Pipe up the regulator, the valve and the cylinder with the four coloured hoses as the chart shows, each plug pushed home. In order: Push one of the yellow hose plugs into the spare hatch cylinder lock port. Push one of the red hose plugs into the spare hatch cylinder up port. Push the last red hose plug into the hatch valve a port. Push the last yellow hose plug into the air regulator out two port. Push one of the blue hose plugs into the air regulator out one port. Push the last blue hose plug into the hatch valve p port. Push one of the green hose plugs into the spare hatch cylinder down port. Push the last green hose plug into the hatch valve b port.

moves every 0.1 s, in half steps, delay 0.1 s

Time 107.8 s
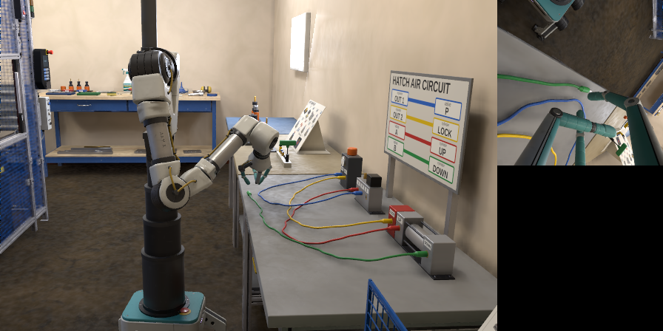C513 R505619688489575566488433574053t500553654i519512700m481511700e441601596

R486512521
hold
R497500503
hold
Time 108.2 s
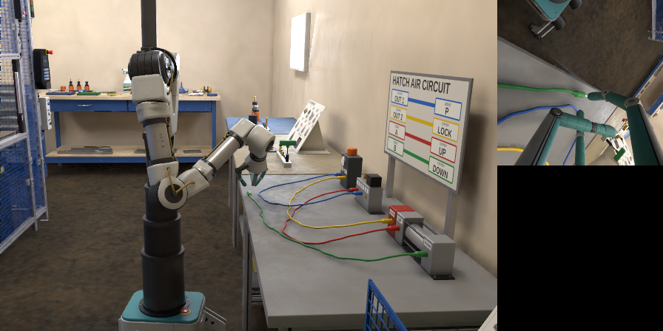C513 R503621691489574566488433573053t500553654i519512700m481511700e440601597

hold
hold
hold
R500500500
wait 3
R497522509
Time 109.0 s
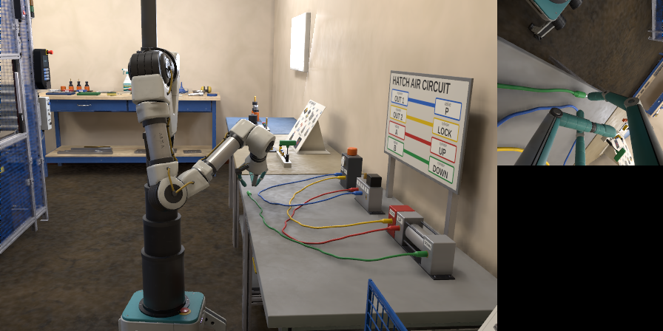C513 R503621690489574566488433573053t500553654i519512700m481511700e440601596

R496542514500498500500
R494554514
R497550509
R498534507
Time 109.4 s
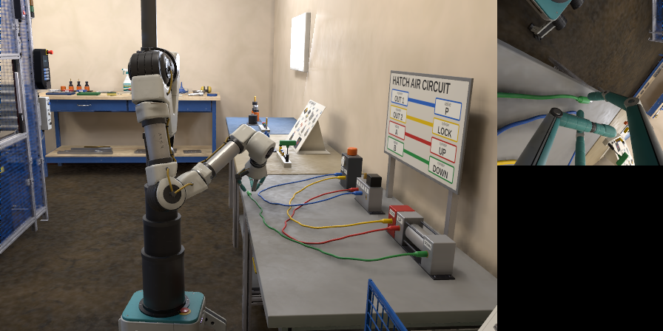C513 R503629692488574566487433573053t500553654i519512700m481511700e438602597

hold
R499504503
hold
hold
Ri485491498m515491498
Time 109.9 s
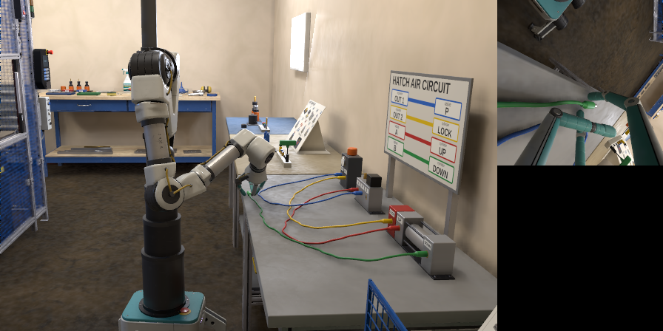C513 R503631692488574566487433573053t500553654i519512700m481511700e437602597

hold
Ri486492498m514492498
Ri490494498m511493498
Ri485491496m516490496
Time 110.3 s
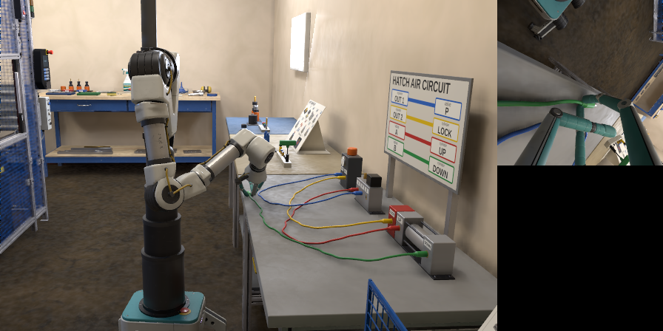C513 R503631693488574566487433573037t500553654i509505700m491505700e437602597

Ri482489494m518490494
R498504501498500501500i479489491m521489491
Ri477490490m523489490
Ri476491490m524491490
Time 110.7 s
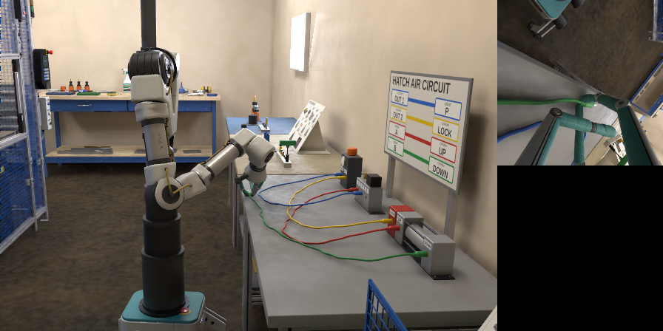C513 R503630693488574566487433573034t500553654i508503700m492503700e437602597

hold
hold
R507482496e509500503
R520456489e527496504
R550432478
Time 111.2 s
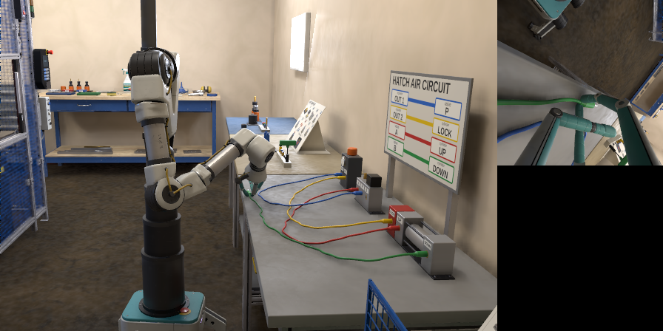C513 R503629692488574566487433573034t500553654i508499700m492499700e438602597

R576424467498504501500
R588440459497516499500
R586462455496530499500
R575480459494542500500e504500501
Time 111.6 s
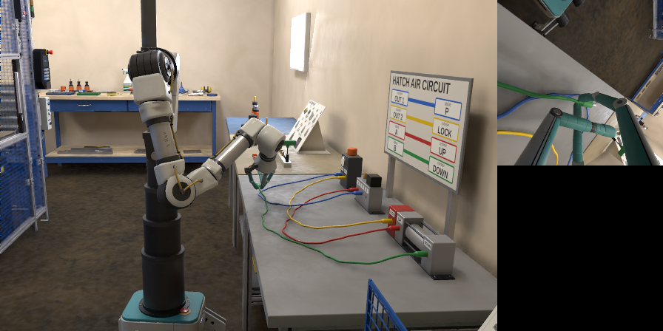C513 R516619686491575566491434574034t500553654i508498700m492498700e448599596

R566490464492548501500
R559494468492550501500
R558496471492550501500
R558496471492550501500
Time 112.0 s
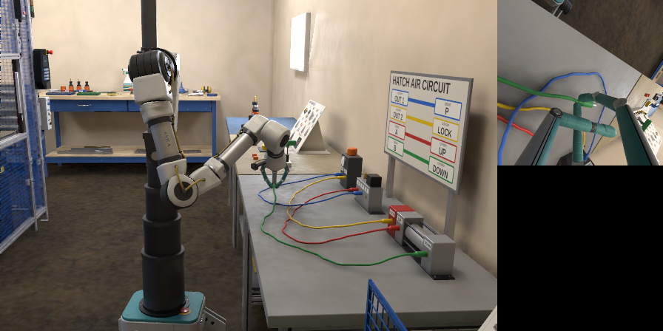C513 R528617680508577563511437577034t500553654i508498700m492498700e447600598

R558496473492550501500
R558498473492550501500e495508531
R558498473492550501500
R558498473492552502500
